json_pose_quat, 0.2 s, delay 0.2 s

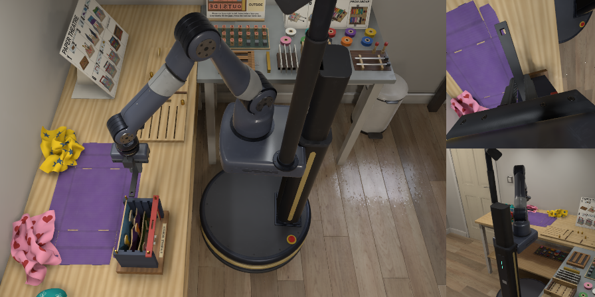R 440 242 196, 1 -1 -100, -100 -5 -1, 17. Base. Camera 104 876 1293, 4 -56 -83, -100 -7 0
{"arm": {"position": [0.440, 0.242, 0.196], "rotation": [0.001, -0.726, 0.687, -0.007], "gripper": 0.017}, "base": [0.000, 0.000, 0.000]}

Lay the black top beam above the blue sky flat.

{"arm": {"position": [0.449, 0.361, 0.207], "rotation": [0.007, -0.726, 0.687, -0.007], "gripper": 0.000}}
